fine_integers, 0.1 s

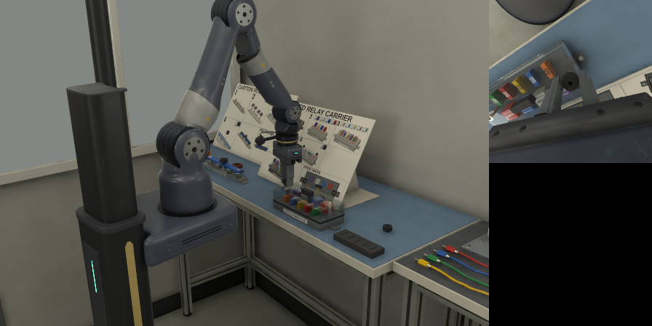R 414 -39 84, 0 0 -100, 35 94 0, 28. Base. Camera -637 -1034 636, 63 71 -32, 74 -67 -3
41427,-3929,8353,-5507,-30913,48,2776,0,0,0

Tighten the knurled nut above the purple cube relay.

41467,-3900,8323,-5541,-30911,43,5,6,9,0
